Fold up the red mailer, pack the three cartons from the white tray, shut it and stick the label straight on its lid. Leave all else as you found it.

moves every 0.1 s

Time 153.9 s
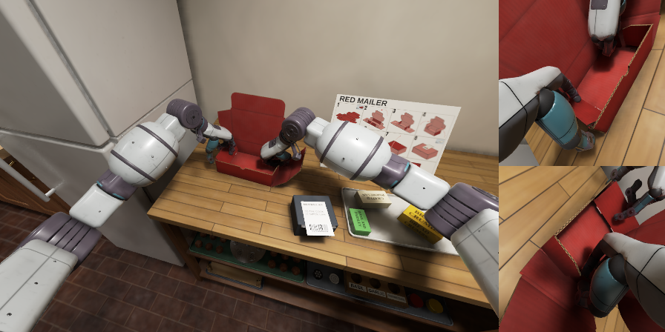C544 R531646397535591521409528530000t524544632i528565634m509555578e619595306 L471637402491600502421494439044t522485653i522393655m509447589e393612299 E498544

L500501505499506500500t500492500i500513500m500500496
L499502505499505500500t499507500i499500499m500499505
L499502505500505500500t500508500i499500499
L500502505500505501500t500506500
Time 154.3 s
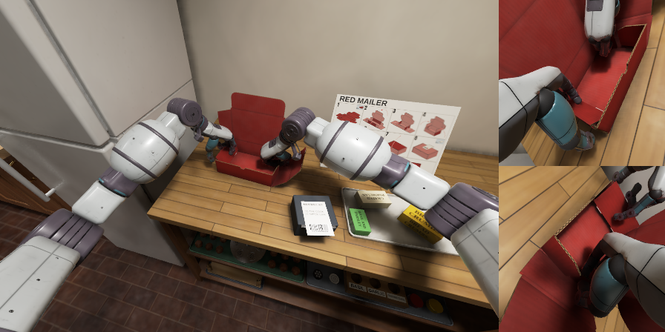C544 R531646397535591521409528530000t524544632i528565634m509555578e619595306 L472637404492600502417494445045t522487653i522397654m509446593e394611300 E498544

L500501506500506501500t500499500i499502500
L501501506500506500500t500496500i499503500m500500499
L501501505500505500500t500493500i500507500m500500497
L501501505500505500500m500501496
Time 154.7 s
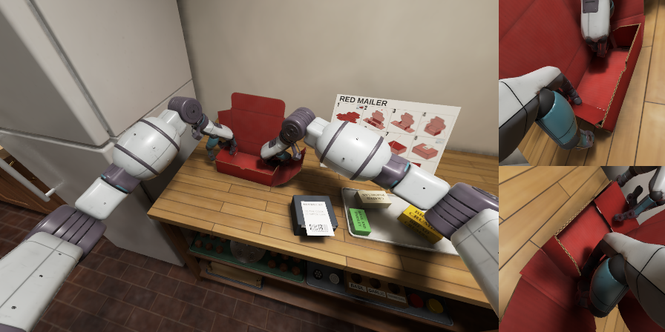C544 R531646397535591521409528530000t524544632i528565634m509555578e619595306 L472637405491600503413494452038t522482653i522400654m509446591e396609302 E498544

L501501506501506500500m500500496
L500502506501506500500i500503500m500500497
Ri502488494 L501502505501505501500m500500497
L501502504501503501500m500500498
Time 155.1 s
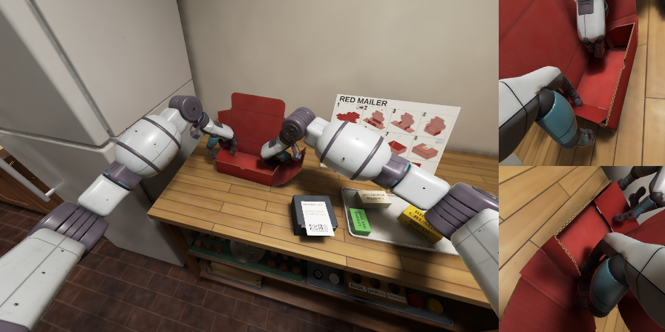C544 R531646397535591521409528530000t525544633i529565634m509555578e619595306 L473637407491599505409494458034t522480653i523403654m509446587e397608304 E498544

L502502504502503501500
L502502504503502501500
Ri500487492 L503502504503502501500t500495500i499506500
L502501503503502501500
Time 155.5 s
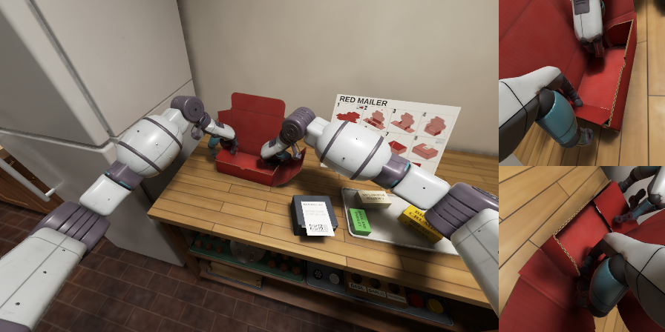C544 R531646397535591521409528530000t525543633i530565634m509555578e619595306 L474637408490599509408495461031t522477653i522406655m509446586e397608304 E498544

L502501504503502501500i500504500
L502501504
L502502504502498500500e498499499
L502502502502491499500
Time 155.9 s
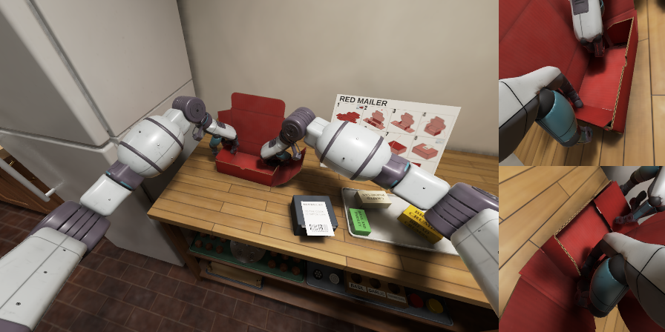C544 R531646397535591521409528530000t525543632i529565634m509555578e619595306 L475637409490599512408495461027t522475653i522408654m509446586e397608304 E498544

L502502501502485499500
L502503501502488499500
L501502502m500500501
hold
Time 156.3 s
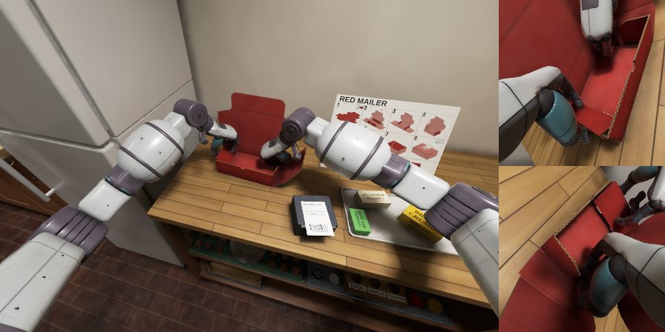C544 R531646397535591521409528530000t525543632i529565634m509555578e619595306 L475637409490599512414497449028t521475653i523408655m509446587e396610302 E498544

hold
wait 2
L500502502499505501500
L500503503499511501500
L500503503499515501500
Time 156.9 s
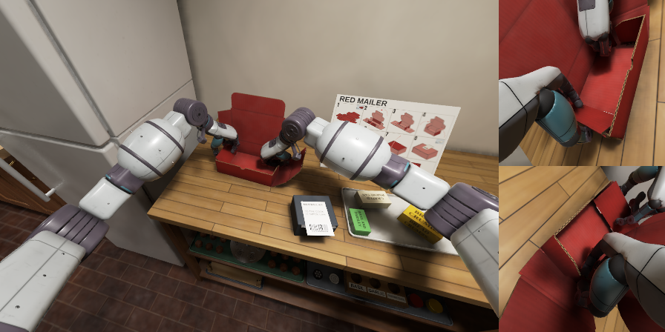C544 R531646397535591521409528530000t525543632i529565634m509555578e619595306 L475638410490599513411497455027t521475653i522408654m509446587e397609303 E498544

L500503502498515501500
L500502502498514501500
L500502502499509501500t500494499i500506499
hold
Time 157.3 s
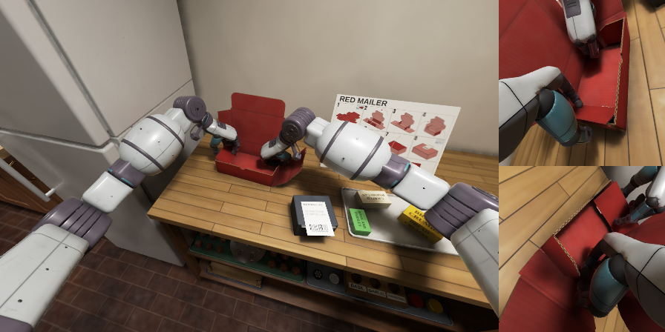C544 R531646397535591521409528530000t525543632i529565634m509555578e619595306 L475638410491599513404495472026t521474653i522409654m509446587e399607306 E498544

hold
R500501501500500500500 L500501501500500500500
hold
hold
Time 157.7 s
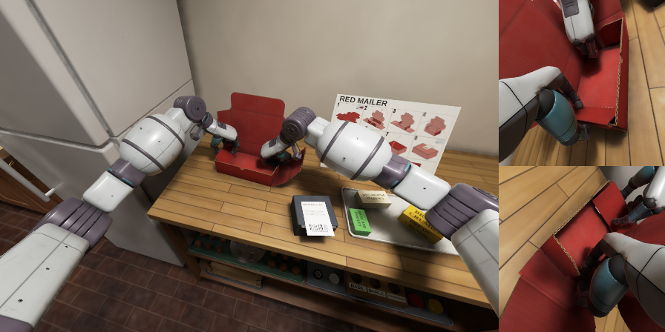C544 R530646397534592521408527530000t525544633i529565635m509555578e619595306 L476638410491599514404495473020t522469652i522412654m509446587e399607306 E498544

Lt500498500i500503500
hold
hold
R501504500 L499501501500503500500t500497500i500505500
R500506500 L499502501499507500500
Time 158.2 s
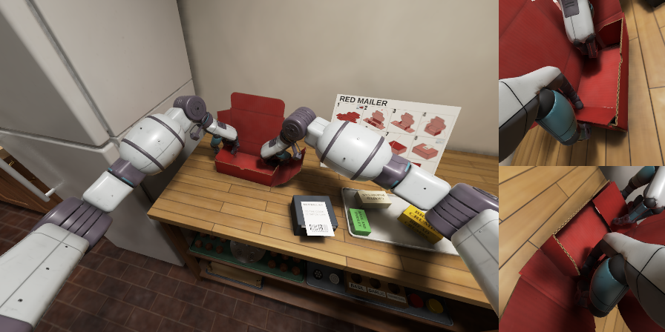C544 R530646397534592521408527530000t525544633i529565635m509555578e619595306 L476638410491599514403495474019t522469653i522412654m509446587e399607306 E498544

L498502501499510500500t500497500
R501506500 L499503501499511500500t500497500i501506499
L498503502499511500500t500497500i501506499
L498502502498510500500
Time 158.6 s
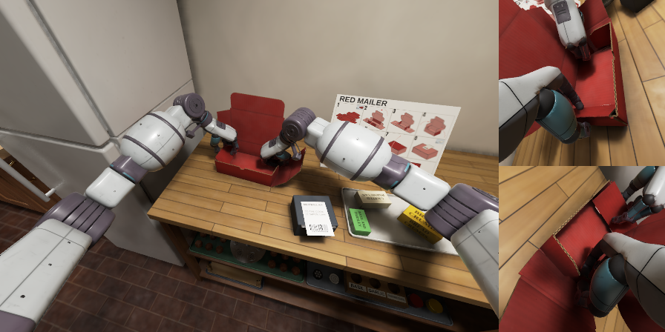C544 R530646397534592521408527530000t525544633i529565634m509555578e619595306 L475638410494599514401495489015t522465653i523415654m509446587e401605308 E498544

L498502502498510501500t500498499i501505499
L498502501499511501500t500498499i501506499
L498503501499511501500
L497502502499511500500t500499500
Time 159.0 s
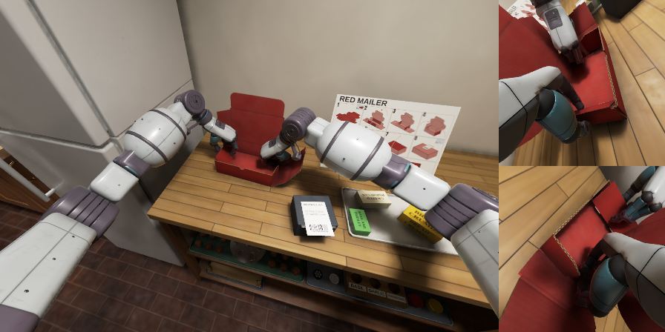C544 R530646397534592521408527530000t525544633i529565634m509555578e619595306 L475639411496599514400495504012t522463652i523416654m509446587e403603311 E498544

L497502502498511500500
L497503502498511500500
L497503501499508501500
L498502501
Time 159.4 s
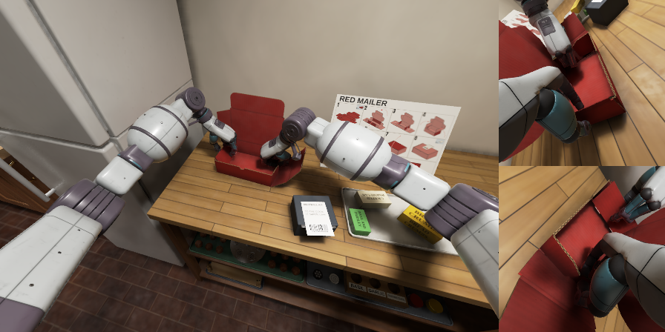C544 R530646397534592521408527530000t525544633i529565634m509555578e619595306 L475639411498599513402496518011t522463652i523415654m509446587e406600314 E498544

hold
hold
R500501501500500500500 L500501501500500500500
hold
R500501501
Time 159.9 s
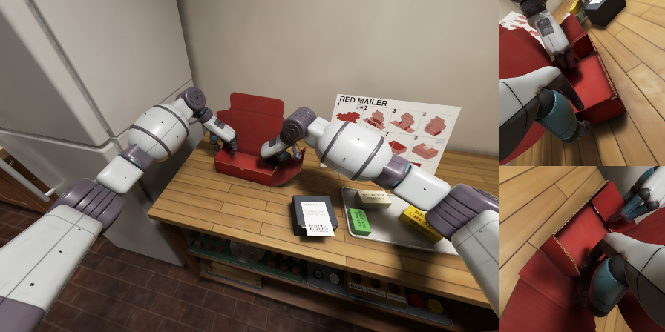C544 R530645397533592521408526530000t525544633i529565635m509556578e619595305 L475639411498599513402496519010t522463652i523417654m509446587e406600314 E498544

Lt500499500
hold
L499501500500500499500
L498501501497500494500t500501500i500502500m500500501
L496501501494499488500t499505501i499499501m500500503
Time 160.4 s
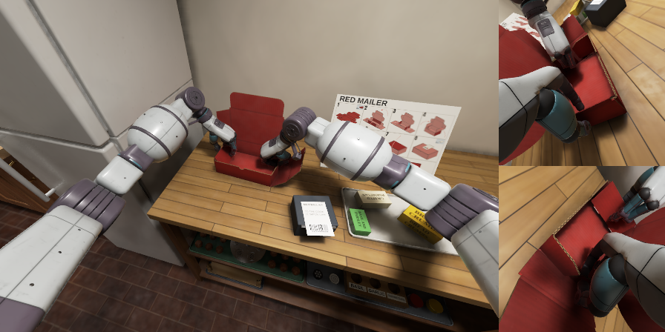C544 R530645397533592521408526530000t525544633i529565635m509556578e619595305 L475639411501599512402499519011t522463652i523417654m509446587e406600314 E498544

L496500502493499485500t499507501i499497501m500501504
L496501501494500485500m500501504
L497502501497500490500i500498500m500499504
Lm499499504
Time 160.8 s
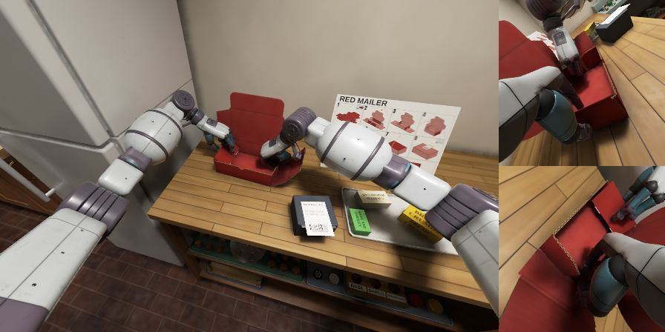C544 R530646397533592521408526530000t525544633i529565635m509556578e619595306 L474638411519598504403518518019t521469653i522413655m509446591e408602313 E498544

Li500501499
Lt501498500i500502499
Lt501495500m500500501
Li499500500
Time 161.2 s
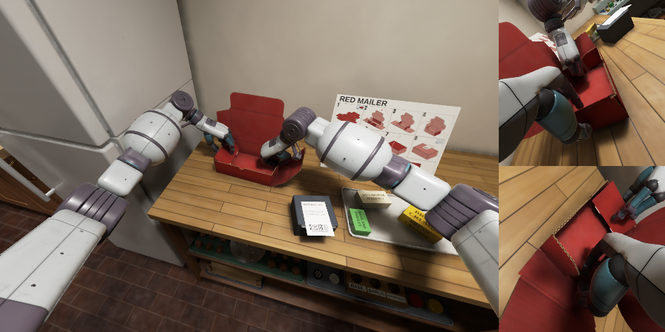C544 R530646397533592521408526530000t525544633i529565635m509556578e619595306 L474638411520598504403519518018t521467653i522412655m508446592e408602313 E498544

Lt500496500
Lt500497500
Lt500497500
Lt500497500
Lt500496499i501507499m500499500
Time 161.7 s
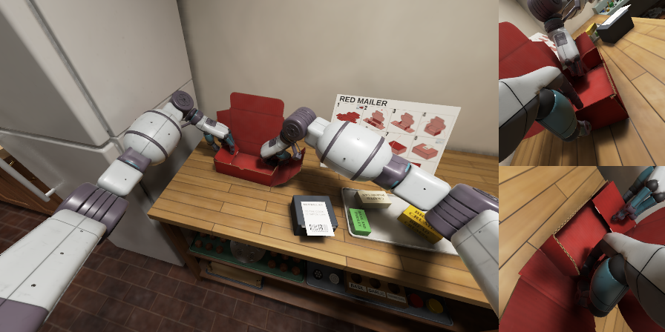C544 R530645397533592521408526530000t525544633i529565635m509556578e619595306 L474638411520598504403519518014t522463653i522412655m508446592e408602313 E498544

Lm500500499
Lt500496499i501507499m500500498
Lt500495499
L500503501499500500500m500500498
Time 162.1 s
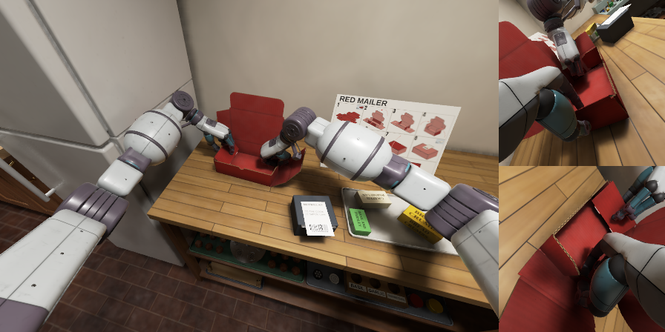C544 R530645397533592521408526530000t525544633i529565635m509556578e619595306 L474638411520598504403519518012t522462653i523415655m508445589e408602313 E498544

Lt501494499i501506499
Lt501493499i501507499m500500498
L500502500t501492498i501508498
Lt501492498i501508499m500500498
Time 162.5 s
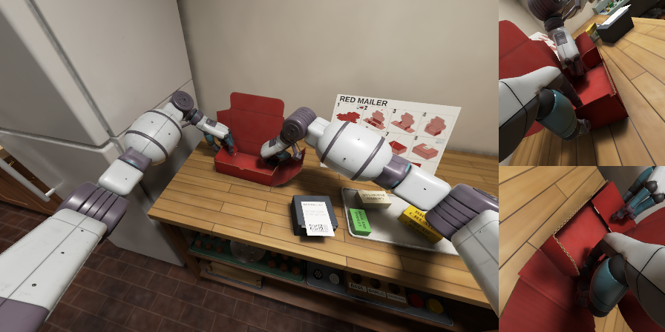C544 R530645397533592521408526530000t525544633i529565635m509556578e619595305 L474638411520598504403519518008t522460653i523418654m508445587e408602313 E498544

Lt501491497i501509498
Lt501490497i501509498m500500498
Lt501489497i501510497
Lt501488497i501511497
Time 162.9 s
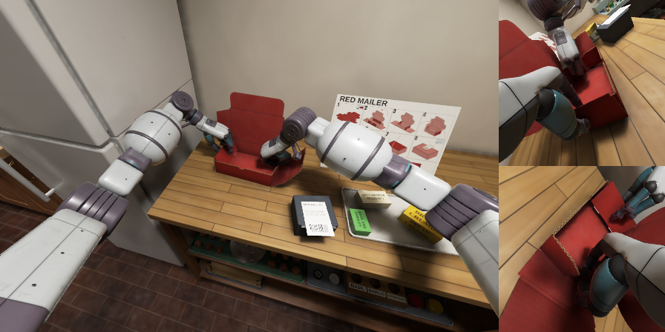C544 R530645397533592521408526530000t525544633i529565635m509556578e619595305 L474638411520598504403519518006t522459652i523419654m509445585e408602313 E498544

Lm500500499
L499500501499500497500t502486496i502512497m500500498
L495499502497500491500i502513497
L494498503497500492500t502485495i502514496
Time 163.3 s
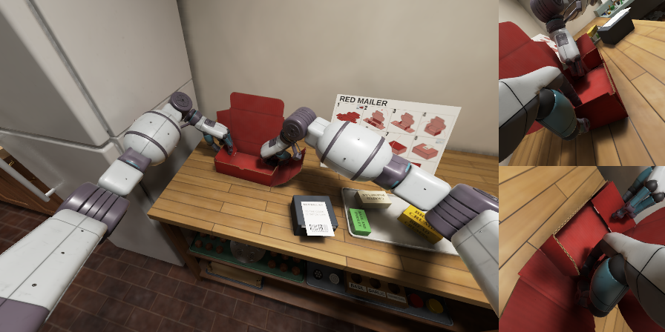C544 R530645397533592521408526530000t525544633i529565635m509556578e619595305 L474638411522598503404521518005t522458652i523419654m509445584e409603313 E498544

L497498502500500501500t502485495i502516495m500500499
L502498500504500511500t502486496i503518495
L504499498506500515500t502486495i503519494m500500498
Rt504515493 L504500498506500516500t502484495i503519494
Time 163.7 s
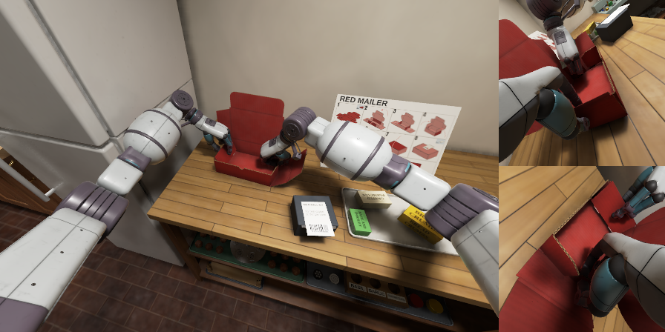C544 R530645397533592521408526530000t524544633i529565635m509556578e619595305 L473638411516599505403515518003t522456652i524420654m509445582e408602313 E498544

L504500499506500516500t502482494i503519494
L504500499505500513500t502481493i503519494m500499499
L502500499503500507500t502479493i503519494m500499499
L501500500
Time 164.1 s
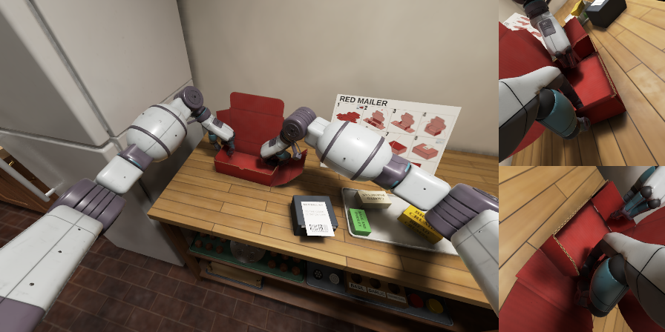C544 R530645397533592521408526530000t525544633i529565635m509556578e619595305 L474638411499599512402497518002t523456652i524423653m509444580e406600314 E498544

Lt502477492i503519494m500500499
hold
hold
L499500501498500495500
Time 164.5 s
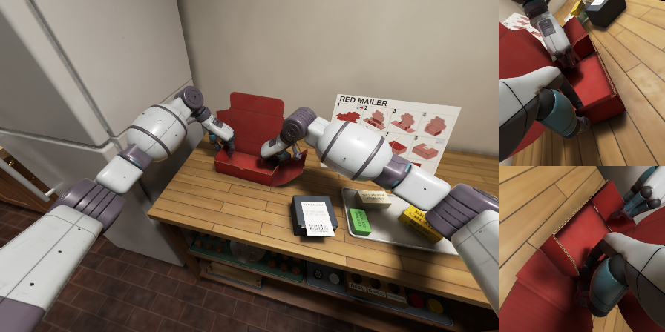C544 R530645397533592521408526530000t525544633i529565635m509556578e619595305 L474638411500599512402497519001t523456652i524423654m509445579e407600314 E498544

L497499501496500489500
L495499502494500485500
L494498502494500485500
L494499503494500485500i503522493m500500499
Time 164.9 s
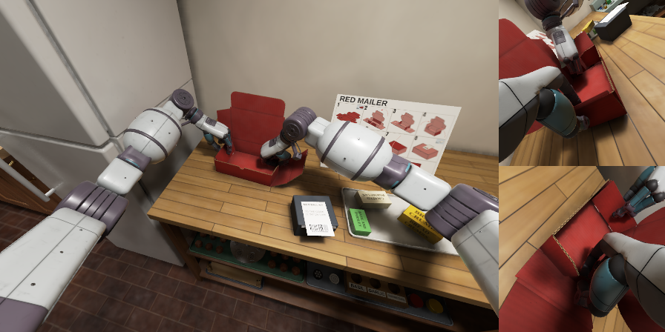C544 R530645397533592521408526530000t525544633i529565635m509556578e619595305 L473638411519598504403518518000t522453652i523421655m509445579e408601313 E498544

L495499502494499486500
L498500501498499495500t503482493i504524491
L502500500503500506500e494496500
L505499499506500514500
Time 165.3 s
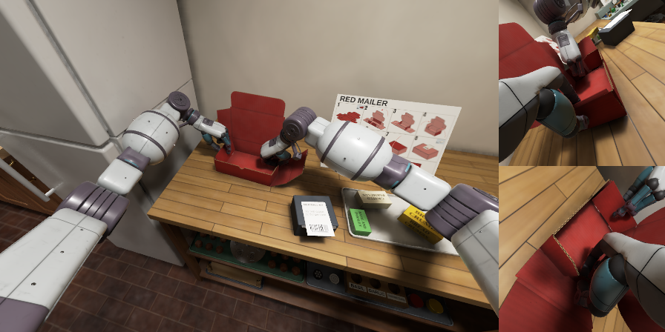C544 R530645397533592521408526530000t525544633i529565635m509556578e619595305 L473638412521598503404520518000t522452651i523421655m509445579e409602313 E498544

L506499498506500516500
L506501498506500516500
L505501498505500515500
L504501499503500510500i503521493
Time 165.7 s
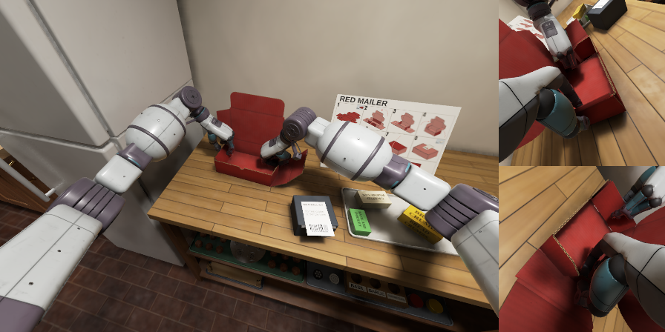C544 R530646397533592521408526530000t525544633i529565635m509556578e619595305 L474638411500599511402498519000t523455652i524423654m509445578e406599314 E498544

L502500499
hold
hold
hold
L498499501498500494500
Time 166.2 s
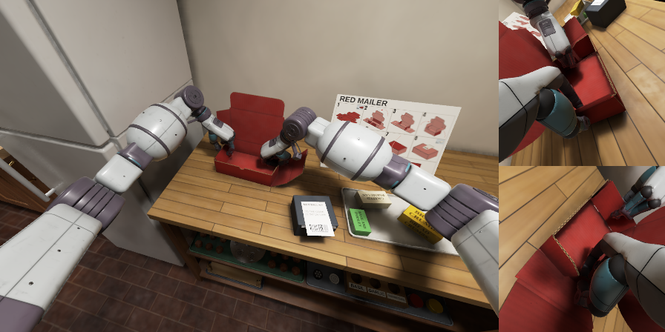C544 R530646397533592521408526530000t525544633i529565635m509556578e619595305 L474638411499599511402497519000t523455652i524424654m509445578e406599314 E498544

L496498502496500488500
L494499503494499485500
L494499503494499485500t502478492i503521493
L493498503494500484500
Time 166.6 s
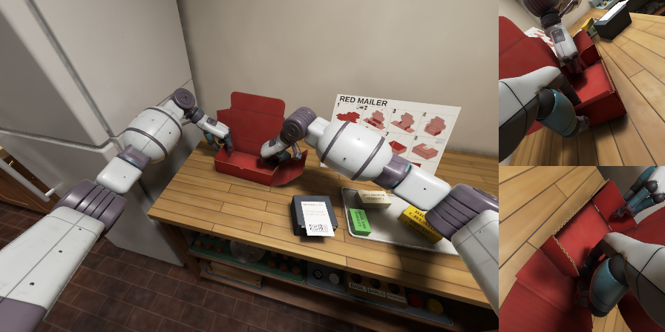C544 R530645397533592521408526530000t525544633i529565635m509556578e619595305 L473638411517598504403516518000t522453652i523422654m509445578e408601313 E498544

L494498502495500486500i504523492
L498499501499500496500
L503500499503500508500t503483493i504526490
L505500498506500515500
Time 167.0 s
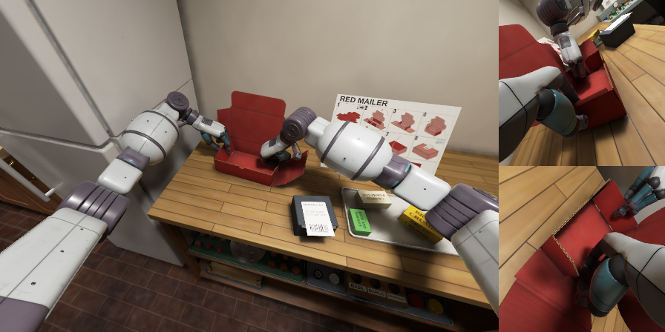C544 R530645397533592521408526530000t525544633i529565635m509556578e619595305 L472637412523597502404523518000t522451651i523421655m509445578e408601313 E498544

L506500498506500516500
L506501498506500515500t503481493i504524491
L506500499505500514500
L504501499504499509500i504521492
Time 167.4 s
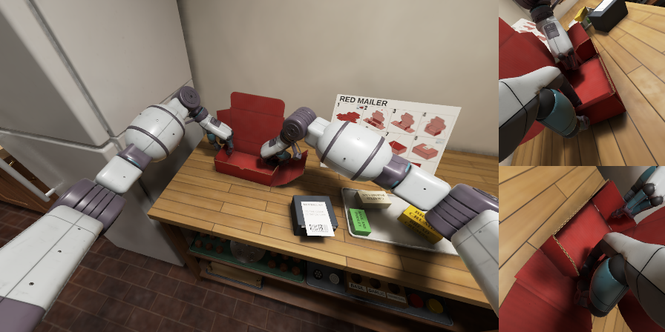C544 R530646397533592521408526530000t525544633i529565635m509556578e619595305 L473638411502599510402500519000t523454652i524424654m509445578e407600314 E498544

L502500499502500504500
L501501499500500501500t503477491i503520493
hold
hold
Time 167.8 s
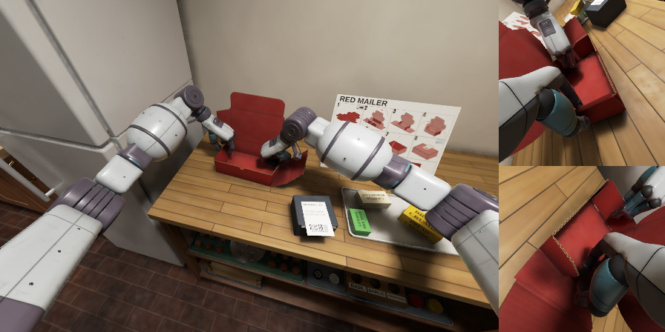C544 R530646397533592521408526530000t525544633i529565635m509556578e619595305 L474638411499599512402496518000t523454652i524424654m509445578e406600314 E498544

Lt501488496i501510497
Lt501500500i501500500
Lt500501500i500499500
hold
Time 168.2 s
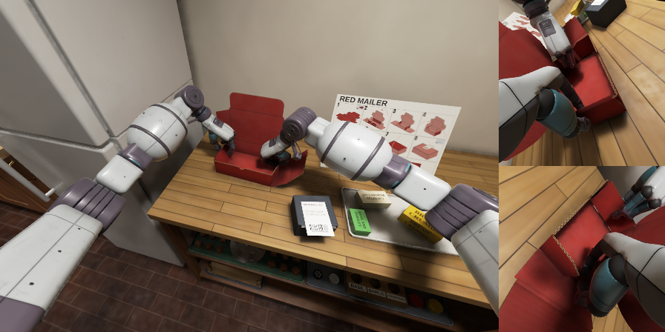C544 R530646397533592521408526530000t525544633i529565635m509556578e619595305 L474638411499599512402496519004t523458653i524422654m509445578e406600314 E498544

L500502500501500503500t500499499
L501506499503499508500i500501499e496496501
L502509498505499512500t500498499
L502511497505499514500
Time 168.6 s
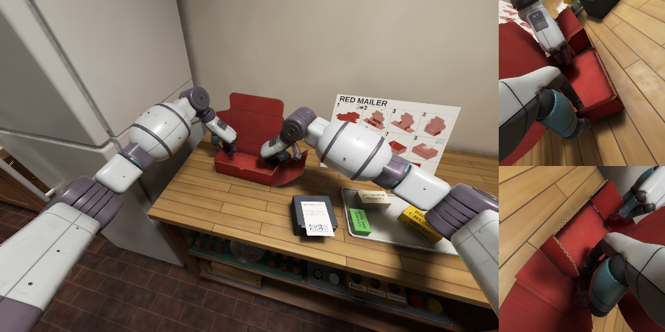C544 R530646397533592521408526530000t525544633i529565635m509556578e619595306 L474640411487598516403485517005t523458653i524421653m509445578e405598314 E498544

L501510498504499512500t499501500i499497501m500501514
Lt500497499i500500501m500501513
Lt500493498i500505499m500500506
Lt501490498i502510498m500500496
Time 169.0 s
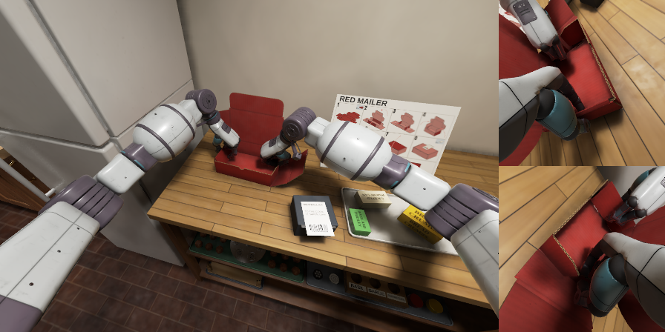C544 R530646397533592521408526530000t525544633i529565635m509556578e619595306 L474641410479596519404476516005t522458652i523420654m509445589e405598314 E498544

Lt501484496i502516496m500500496
Lt503477492i504522493m500500496
Lm500500496
Lt503476491i504521492
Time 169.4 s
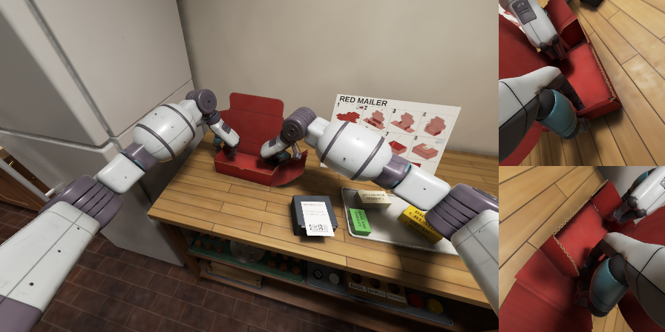C544 R530646397533592521408526530000t525544633i529565635m509556578e619595305 L474641411479596519404476516002t522457652i524423654m509444584e405598314 E498544

L499501500i503520493m500500496
Lm500500497
Lm500500497
hold
